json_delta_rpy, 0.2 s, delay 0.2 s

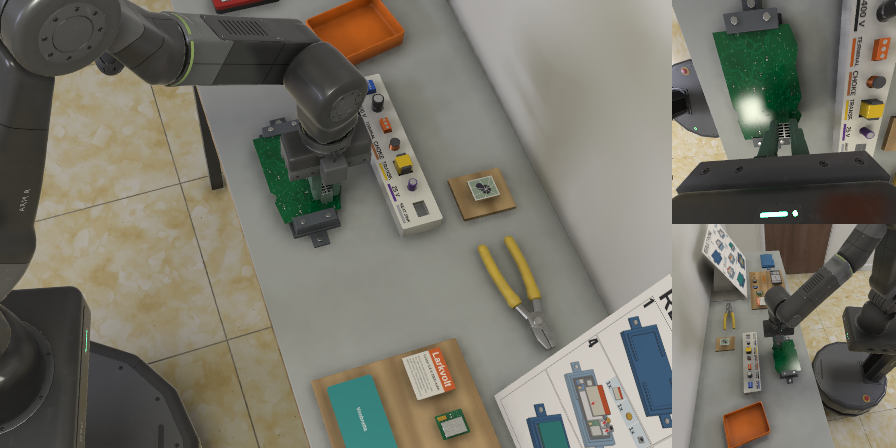R 518 215 45, 0 0 -100, 98 21 0, 15. Camera 446 -437 1091, 7 49 -87, 100 -9 3

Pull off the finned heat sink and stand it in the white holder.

{"arm": {"position": {"x": 0.8, "y": 0.3, "z": 6.9}, "rotation": {"roll": -0.6, "pitch": 2.5, "yaw": 0.6}, "grip": 0.00}}
